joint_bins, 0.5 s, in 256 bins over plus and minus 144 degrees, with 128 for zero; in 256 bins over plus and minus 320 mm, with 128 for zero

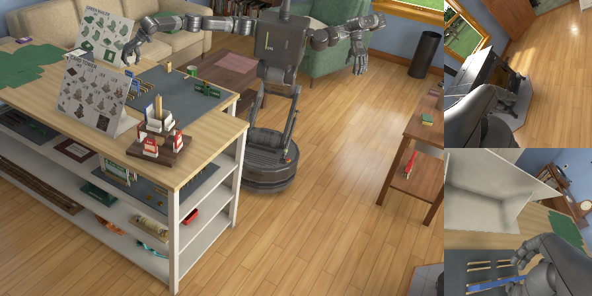R joints 107 52 -94 31 68 -71 31, 582 -675 203, -8 -2 -100, 62 -78 -3, 25, tips 15 27 125, 24 67 126, 7 67 125, -10 40 66, -21 39 60. L joints 61 124 -25 135 98 -78 56, 277 428 293, 0 0 -100, -86 -51 0, 96, tips 15 12 123, 21 -106 124, 4 -106 125, -13 -107 122, -28 -104 102. Torso joints 233. Base. Camera 2327 374 1183, -76 -22 -60, -33 94 7

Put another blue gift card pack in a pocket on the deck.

124 131 127 131 126 134 113 67 128 128 128 128 128 128 128 128 128 128 128 128 128 128 128 128 128 128 128 128 128 128 255 128 128 128 128 128 128 128 128 128 128 128 128 128 128 128 128 128 128 128
